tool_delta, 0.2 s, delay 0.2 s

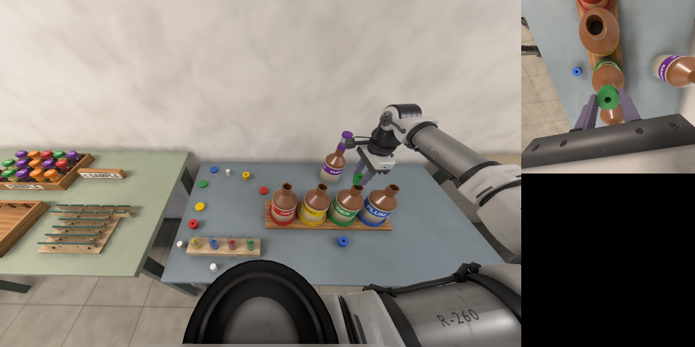R 344 452 392, -1 100 0, -5 0 100, 36. Base. Head 0 48. Camera 1463, 0 74 67, 100 0 0

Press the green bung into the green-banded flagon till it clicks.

R486494507500499500491 B500500500 E500500
